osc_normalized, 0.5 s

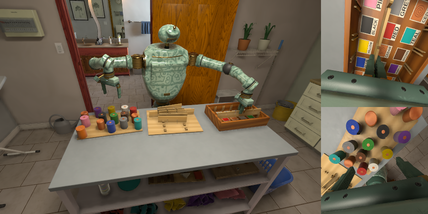R 371 -451 1032, -1 0 -100, -65 -76 1, 110. L 592 411 910, 0 0 -100, -100 5 0, 4. Base. Camera 1301 -377 1492, -82 23 -53, 25 97 2

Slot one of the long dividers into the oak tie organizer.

[0.000, 0.000, 0.000, 0.000, 0.000, 0.000, -1.00, -0.001, 0.000, -0.078, 0.000, 0.000, 0.000, 1.00, 0.000, 0.000, 0.000]
